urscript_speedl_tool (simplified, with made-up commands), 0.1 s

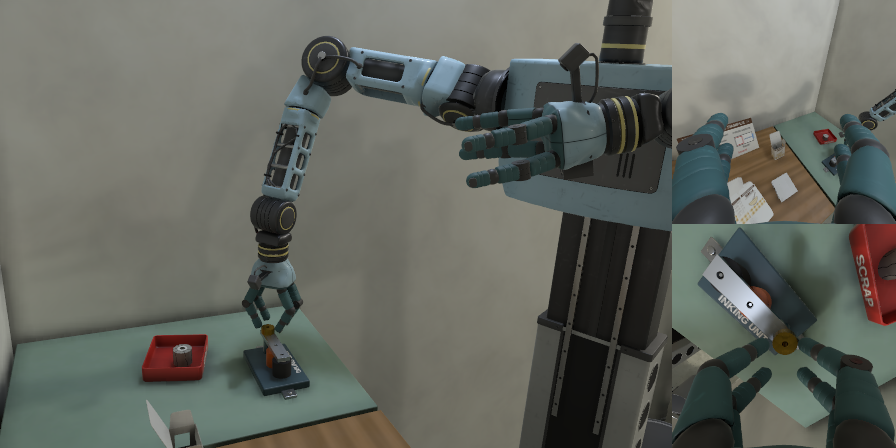R -108 541 1068, 0 100 0, -94 0 33, 29, tips 18 -23 131, 19 23 131, -19 22 131, -19 -22 131. L 155 108 642, -96 22 14, 14 -3 99, 112, tips 19 66 131, 19 -66 131, -19 -66 131, -19 66 131. Camera 620, 1 30 95, 100 -4 0

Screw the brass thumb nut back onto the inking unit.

right: speedl(in_tool([0.005, 0.044, 0.002, -0.01, 0.01, -2.20]), a=5)
right: rq_move(189)
right: set_thumb([0.000, 0.000, 0.000])
right: set_index([0.000, 0.000, 0.000])
right: set_middle([0.000, 0.000, 0.000])
right: set_ring([0.000, 0.000, 0.000])
left: speedl(in_tool([0.000, 0.000, 0.000, 0.00, 0.00, 0.00]), a=5)
left: rq_move(0)
left: set_thumb([0.000, 0.000, 0.000])
left: set_index([0.000, 0.000, 0.000])
left: set_middle([0.000, 0.000, 0.000])
left: set_ring([0.000, 0.000, 0.000])
